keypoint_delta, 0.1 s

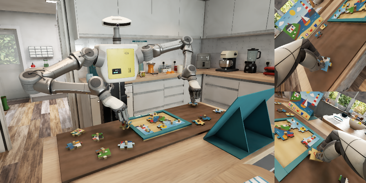R -74 344 766, 23 96 13, 73 -9 -67, 0, tips 17 39 135, 17 63 136, 7 47 73, -10 44 65. L 394 358 1121, 0 100 0, -14 0 99, 1, tips 16 -37 135, 17 -61 136, 7 -47 73, -11 -45 65. Base. Camera 412, -1 24 97, 100 3 0

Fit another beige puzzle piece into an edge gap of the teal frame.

R510486512495502501500501494t501506499i500494498m500500500r500500500 L500500500500500496499500505t501494499i501506498m500500501r500500500 B500500500
